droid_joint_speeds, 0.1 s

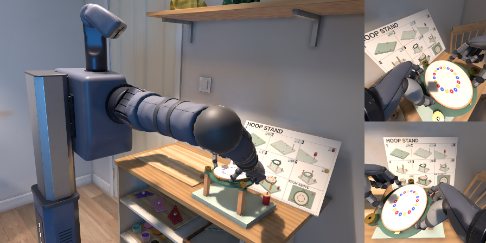R joints 49 100 -79 123 61 -14 71, 432 -357 148, 16 55 -82, 96 -28 0, 58, tips 13 -3 125, 14 96 126, 6 44 70, -10 41 62, -21 40 56. L joints 70 -2 -86 88 40 -60 84, 470 -243 149, -15 -39 -91, -94 35 0, 48, tips 13 -4 125, 15 -89 126, 6 -44 71, -9 -41 63, -21 -39 57. Torso joints 720. Base. Camera -348 -893 600, 64 72 -26, 76 -65 4

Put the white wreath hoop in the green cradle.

[-0.09, 0.06, 0.02, -0.03, 0.17, 0.11, -0.19, 0.36, -0.001, -0.012, 0.002, 0.000, 0.013, 0.000, 0.000, 0.000, 0.000, 0.000, 0.000, 0.000, 0.000, 0.000, 0.000, 0.00, 0.08, 0.01, 0.05, 0.02, 0.01, -0.03, 0.38, -0.002, 0.012, 0.001, -0.007, -0.017, 0.001, 0.000, 0.000, 0.000, 0.000, 0.000, 0.000, 0.000, 0.000, 0.000, 0.000, 0.000, 0.000, 0.00]
